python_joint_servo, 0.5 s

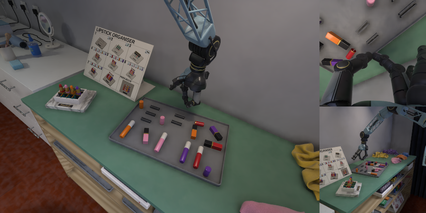R joints 26 62 8 71 -5 45 -70, 843 -293 98, 6 5 -100, 63 77 7, 0, tips 0 -12 176, 30 113 166, 0 7 178, -30 110 169. Torso joints 642. Camera 224 -422 581, 70 30 -65, 45 -89 8
arm.servo_j([0.461, 1.087, 0.144, 1.243, -0.087, 0.784, -1.221])
arm.gripper.move(0.000)
arm.move_thumb(0.000, -0.012, 0.176)
arm.move_index(0.030, 0.113, 0.166)
arm.move_middle(0.000, 0.007, 0.178)
arm.move_ring(-0.030, 0.110, 0.169)
torso.move(0.642)

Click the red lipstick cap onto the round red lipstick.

arm.servo_j([0.430, 1.088, 0.069, 1.232, -0.004, 0.792, -0.962])
arm.gripper.move(0.029)
arm.move_thumb(0.000, -0.027, 0.175)
arm.move_index(0.030, 0.125, 0.157)
arm.move_middle(0.000, 0.025, 0.178)
arm.move_ring(-0.030, 0.120, 0.162)
